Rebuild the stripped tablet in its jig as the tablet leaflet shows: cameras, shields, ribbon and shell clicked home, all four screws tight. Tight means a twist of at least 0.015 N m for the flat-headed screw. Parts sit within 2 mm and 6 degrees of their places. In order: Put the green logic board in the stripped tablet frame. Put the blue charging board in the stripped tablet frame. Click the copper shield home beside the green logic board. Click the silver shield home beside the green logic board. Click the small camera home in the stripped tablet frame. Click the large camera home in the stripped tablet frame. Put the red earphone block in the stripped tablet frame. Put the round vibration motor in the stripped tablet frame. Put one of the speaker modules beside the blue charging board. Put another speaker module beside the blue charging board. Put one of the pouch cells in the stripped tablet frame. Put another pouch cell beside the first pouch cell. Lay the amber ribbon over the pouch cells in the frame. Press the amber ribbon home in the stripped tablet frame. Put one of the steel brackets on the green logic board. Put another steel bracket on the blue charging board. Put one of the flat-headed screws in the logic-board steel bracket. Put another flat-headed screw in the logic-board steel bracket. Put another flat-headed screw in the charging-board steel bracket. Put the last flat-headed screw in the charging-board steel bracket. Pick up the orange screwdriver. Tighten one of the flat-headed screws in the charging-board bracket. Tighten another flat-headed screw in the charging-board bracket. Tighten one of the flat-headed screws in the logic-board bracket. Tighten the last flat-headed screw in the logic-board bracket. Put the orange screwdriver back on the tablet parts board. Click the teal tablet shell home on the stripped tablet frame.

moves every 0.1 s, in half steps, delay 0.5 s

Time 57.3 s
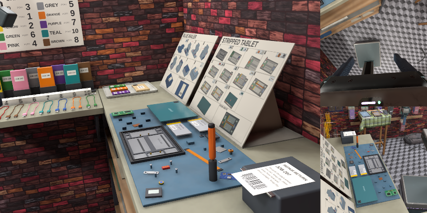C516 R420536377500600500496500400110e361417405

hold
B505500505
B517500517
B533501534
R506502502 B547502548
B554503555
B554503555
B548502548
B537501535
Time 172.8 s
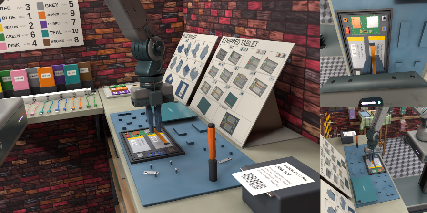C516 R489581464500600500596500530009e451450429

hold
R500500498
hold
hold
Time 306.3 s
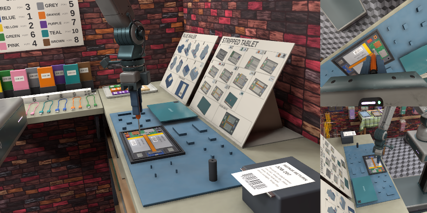C516 R478571478499600500544500590015e441442439

R500506500500624500500
R500506500500624502500
R500504500500622500500
R498506500498622500500
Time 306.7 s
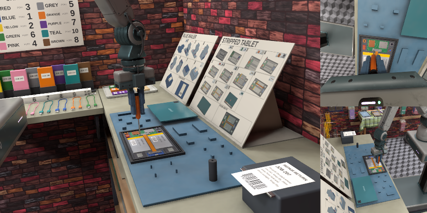C516 R478571478500600500597500524015e436441447

R498506500498622500500
R500506500500622502500
R500506500502622502500
R498506500500624500500
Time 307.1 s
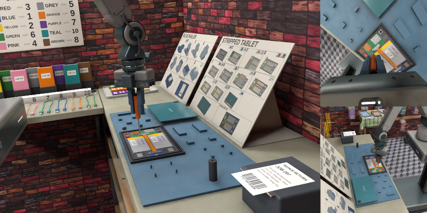C516 R479571478499600501580501439015e432440455

R498506500498624500500
R498504500500622500500e474518548
R498504500500622502500
R498504500500622502500
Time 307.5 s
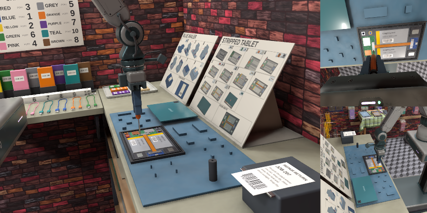C516 R479571478500600501504501400015e427442463

R498504500500622500500
R498504500500622500500
R498504500500622500500
R500506500500624502500
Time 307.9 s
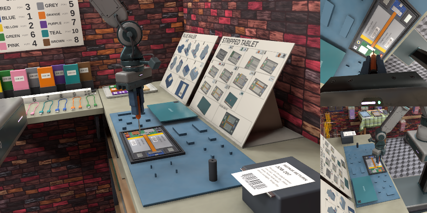C516 R479571478501600501425501434015e421444472

R500506500498624502500
R500504502498622500500e474538546
R500502500498612500500
R500498500500572500500
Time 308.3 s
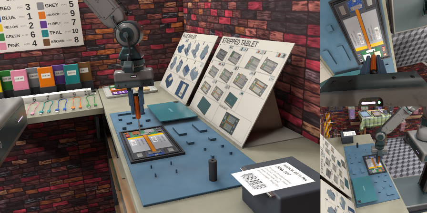C516 R479571478501600501400501504015e417447478

R500494500500520500500
R498494500500456500500
R500496500500408500500e512476475
R500498498500384500500
